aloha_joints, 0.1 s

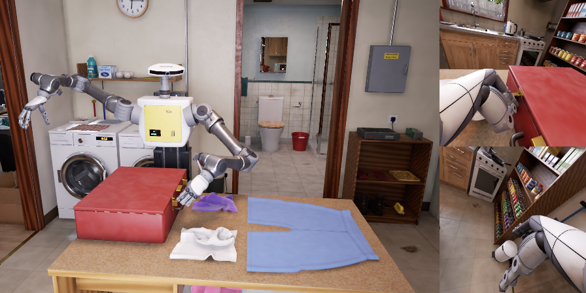R joints 80 135 -75 110 -82 63 -152, 378 -600 353, 0 0 -100, 87 -50 0, 104, tips 9 -10 133, 25 112 135, 7 113 135, -11 113 131. L joints 34 47 -27 101 65 -51 53, 717 202 117, 0 -71 -71, -100 0 0, 0, tips 22 -48 87, 19 -50 134, 6 -47 80, -11 -43 72. Torso joints 685. Base. Camera 2043 488 729, -96 -8 -27, -9 100 1
[0.601, 0.826, -0.476, 1.767, 1.126, -0.890, 0.925, 0.00, 0.022, -0.048, 0.087, 0.019, -0.050, 0.134, 0.006, -0.047, 0.080, -0.011, -0.043, 0.072, 1.390, 2.359, -1.302, 1.919, -1.439, 1.092, -2.659, 1.00, 0.009, -0.010, 0.133, 0.025, 0.112, 0.135, 0.007, 0.113, 0.135, -0.011, 0.113, 0.131, 0.685, 0.000, 0.000, 0.000]

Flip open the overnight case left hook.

[0.612, 0.821, -0.478, 1.755, 1.120, -0.894, 0.932, 0.00, 0.023, -0.047, 0.087, 0.019, -0.051, 0.135, 0.006, -0.047, 0.080, -0.011, -0.043, 0.072, 1.390, 2.359, -1.302, 1.919, -1.439, 1.092, -2.659, 1.00, 0.009, -0.010, 0.133, 0.025, 0.112, 0.135, 0.007, 0.113, 0.135, -0.011, 0.113, 0.131, 0.685, 0.000, 0.000, 0.000]
